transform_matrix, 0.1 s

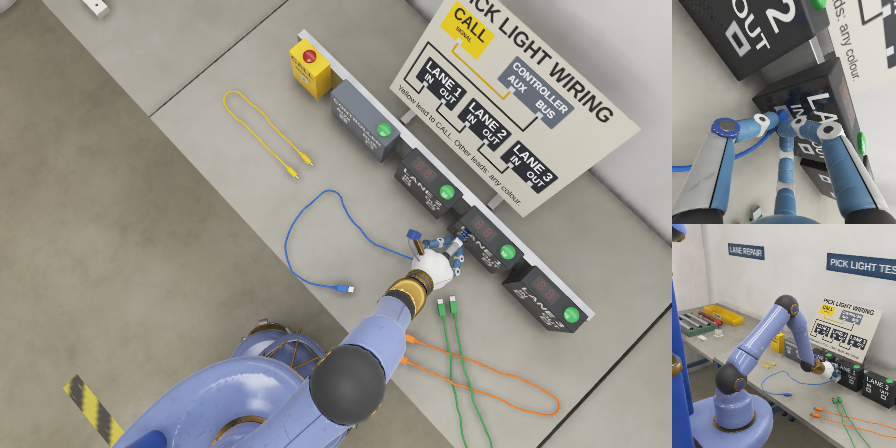R 675 13 70, 84 0 -55, 28 -86 43, 6, tips 0 -16 145, 0 0 137, -12 11 145. Base. Camera 390 88 1143, 11 13 -98, 72 -69 -1
matrix: 0.468 0.283 0.837 0.675 0.514 -0.858 0.003 0.013 0.719 0.429 -0.547 0.070; gripper: 0.006; thumb: 0.000 -0.016 0.145; index: 0.000 0.000 0.137; middle: -0.012 0.011 0.145
base: 0.000 0.000 0.000

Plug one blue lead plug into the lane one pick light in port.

matrix: 0.439 0.354 0.826 0.652 0.547 -0.835 0.068 0.006 0.713 0.422 -0.560 0.086; gripper: 0.012; thumb: 0.000 -0.017 0.145; index: 0.006 0.004 0.140; middle: -0.015 0.012 0.145
